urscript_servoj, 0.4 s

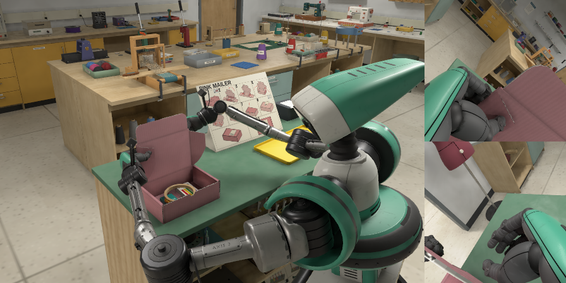R joints 73 30 -40 74 84 -57 48, 684 -62 166, -8 88 -48, 99 1 -14, 17, tips 16 31 124, 21 63 125, 4 64 125, -13 63 122, -28 65 110. L joints 83 50 -73 89 112 -15 55, 674 77 180, 13 -98 -15, -99 -15 8, 3, tips 14 -35 123, 20 -53 125, 2 -53 126, -12 -58 121, -28 -62 109. Torso joints 195. Base. Camera -133 835 734, 52 -74 -43, -82 -58 0
servoj([1.2783, 0.5266, -0.7041, 1.2829, 1.4659, -1.0031, 0.8406]) # right
rq_move(210) # right
set_thumb([0.016, 0.031, 0.124]) # right
set_index([0.021, 0.063, 0.125]) # right
set_middle([0.004, 0.064, 0.125]) # right
set_ring([-0.013, 0.063, 0.122]) # right
set_little([-0.028, 0.065, 0.110]) # right
servoj([1.4524, 0.8760, -1.2826, 1.5511, 1.9480, -0.2556, 0.9634]) # left
rq_move(248) # left
set_thumb([0.014, -0.035, 0.123]) # left
set_index([0.020, -0.053, 0.125]) # left
set_middle([0.002, -0.053, 0.126]) # left
set_ring([-0.012, -0.058, 0.121]) # left
set_little([-0.028, -0.062, 0.109]) # left
set_torso([0.195])
set_base([0.000, 0.000, 0.0000])

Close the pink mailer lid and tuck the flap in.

servoj([1.2803, 0.5242, -0.7045, 1.2771, 1.4661, -1.0034, 0.8385]) # right
rq_move(232) # right
set_thumb([0.015, 0.036, 0.123]) # right
set_index([0.021, 0.058, 0.125]) # right
set_middle([0.004, 0.059, 0.125]) # right
set_ring([-0.013, 0.059, 0.122]) # right
set_little([-0.028, 0.062, 0.110]) # right
servoj([1.4711, 0.8778, -1.3217, 1.5503, 1.9172, -0.2433, 1.0030]) # left
rq_move(255) # left
set_thumb([0.009, -0.061, 0.111]) # left
set_index([0.020, -0.035, 0.117]) # left
set_middle([0.005, -0.041, 0.118]) # left
set_ring([-0.012, -0.056, 0.120]) # left
set_little([-0.029, -0.058, 0.108]) # left
set_base([0.000, 0.000, 0.0001])
